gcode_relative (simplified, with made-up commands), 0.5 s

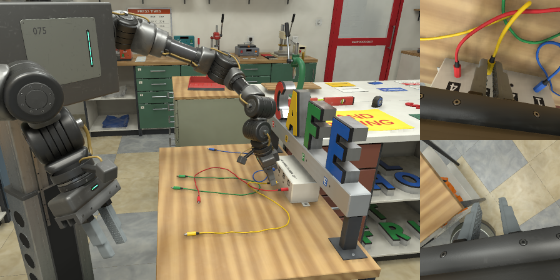R 558 -258 253, 39 10 -91, 26 -97 0, 28. L 566 451 46, 25 21 -94, -65 76 0, 10. Base. Camera 950 -560 637, -50 78 -38, 84 54 0

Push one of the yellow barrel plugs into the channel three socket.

T2 G91 G1 X14.5 Y10.3 Z-0.9 A-0.2 B0.5 C0.0 S0.0
